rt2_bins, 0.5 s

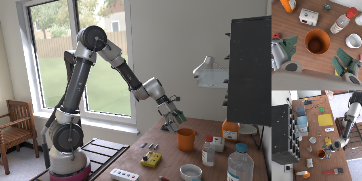R 657 298 994, 57 -1 -82, -5 -100 -2, 112. Camera 919 -628 1395, -47 86 -21, 88 47 -5

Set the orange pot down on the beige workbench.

0 111 129 156 128 128 128 0
